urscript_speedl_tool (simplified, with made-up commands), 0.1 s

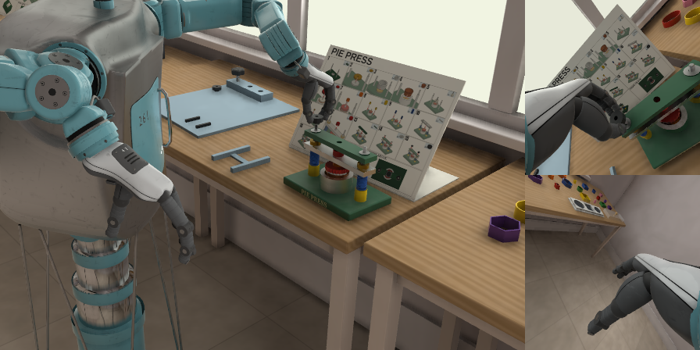R -145 452 718, 0 100 0, 92 0 -40, 96, tips 15 -12 123, 21 106 124, 4 106 125. L 137 534 1402, 2 100 1, -79 3 -61, 25, tips 15 -24 124, 23 -64 126, 6 -65 125. Base. Camera 710, 1 44 90, 100 -1 0

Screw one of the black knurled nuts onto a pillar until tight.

right: speedl(in_tool([0.000, 0.000, 0.000, 0.00, 0.00, 0.00]), a=5)
right: rq_move(0)
right: set_thumb([0.000, 0.000, 0.000])
right: set_index([0.000, 0.000, 0.000])
right: set_middle([0.000, 0.000, 0.000])
left: speedl(in_tool([0.001, 0.000, 0.026, 0.00, 0.00, 0.00]), a=5)
left: rq_move(227)
left: set_thumb([0.000, 0.000, 0.000])
left: set_index([0.000, 0.000, 0.000])
left: set_middle([0.000, 0.000, 0.000])
set_base([0.000, 0.000, 0.00])
